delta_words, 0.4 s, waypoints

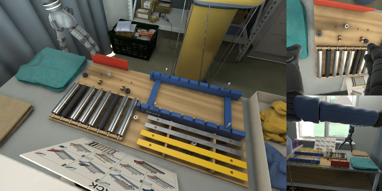R -309 438 593, 19 98 -6, 94 -20 -28, 152, tips 0 -92 177, 15 90 178, -15 90 178. Base. Camera 653, 0 81 59, 100 0 0

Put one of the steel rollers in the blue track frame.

R left 18 up 23 near 9 tipaway 1 ccw 1 tipleft 3
